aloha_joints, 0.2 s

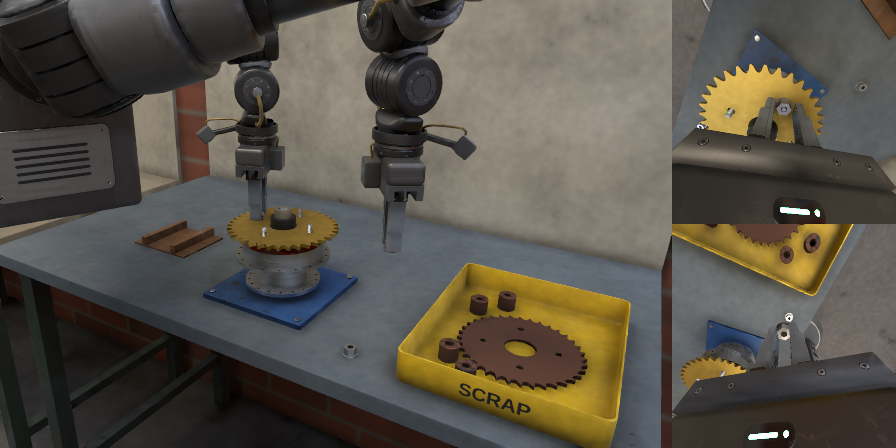R joints 115 42 -121 128 -69 7 -157, 428 -286 183, 0 0 -100, -51 -86 0, 16. L joints 109 -3 -116 116 -58 6 -16, 386 12 142, -1 0 -100, 68 74 0, 26. Torso joints 752. Base. Camera -54 -786 471, 57 74 -36, 80 -60 3
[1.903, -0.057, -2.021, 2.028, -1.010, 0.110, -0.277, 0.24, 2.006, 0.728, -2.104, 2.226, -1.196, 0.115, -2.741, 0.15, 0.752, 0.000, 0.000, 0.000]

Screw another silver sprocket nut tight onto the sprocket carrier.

[1.886, -0.050, -1.995, 2.032, -1.043, 0.094, 0.231, 0.24, 2.009, 0.728, -2.103, 2.227, -1.197, 0.117, -2.740, 0.00, 0.751, 0.000, 0.000, 0.000]
